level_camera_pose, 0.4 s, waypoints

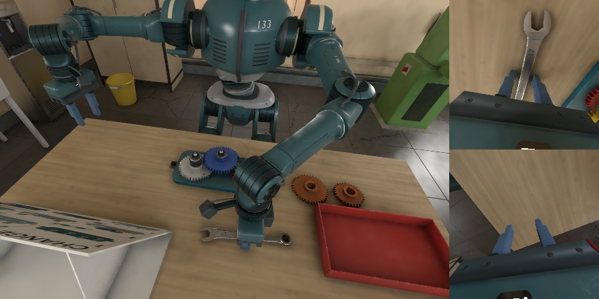R -387 382 525, 0 100 1, -40 1 -92, 46. L 62 490 224, 0 100 0, 8 0 100, 36. Base. Camera 502, 2 69 72, 100 -3 0
R403595381500600501460501408046 L516623306500600500508500600036 B500500500

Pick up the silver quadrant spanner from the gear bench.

L516622306500600500508500600000
